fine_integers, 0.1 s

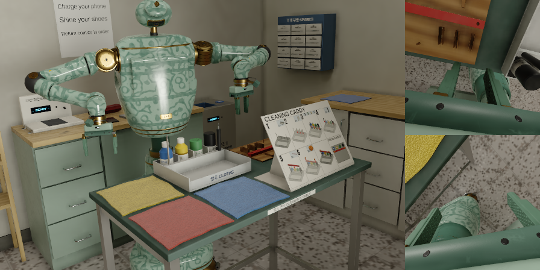R 273 -333 114, 16 -4 -99, -29 -96 -1, 110. L 296 329 213, 1 1 -100, 26 -97 -1, 40. Base. Camera 1879 -486 610, -90 35 -27, 37 93 -5
27261,-33260,11397,30791,-4517,2575,11000,29628,32905,21330,-31060,-4092,-158,4010,0,0,0

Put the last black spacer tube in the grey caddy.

27263,-33262,11398,30783,-4518,2577,11000,27806,37081,20643,-31019,-4107,-140,4010,-2,7,4
